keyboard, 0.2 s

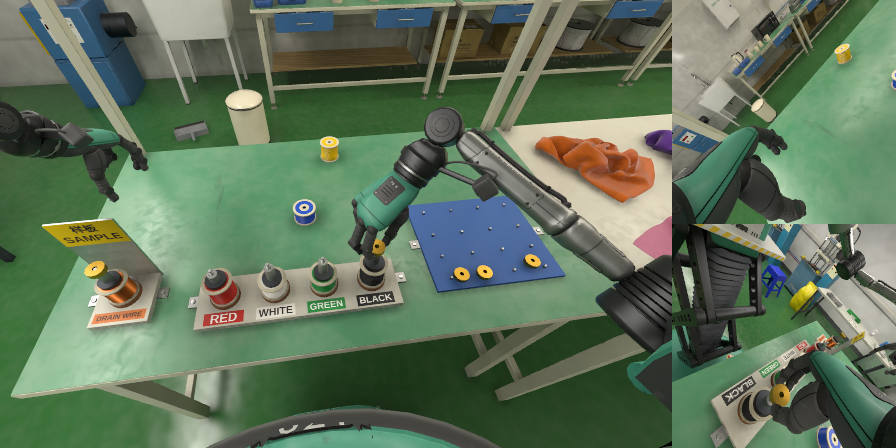R 77 433 301, -1 100 0, -84 -1 -54, 24, tips 15 27 125, 24 67 126, 6 66 125, -10 43 56, -22 42 51. L -416 400 438, 0 100 1, -16 1 -99, 74, tips 15 -2 125, 23 -91 125, 7 -91 125, -10 -40 66, -22 -39 59. Base. Head -8 49. Camera 569, 0 78 63, 100 -1 0

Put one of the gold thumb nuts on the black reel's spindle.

R> x15 thumb -1 1 0 L> x1
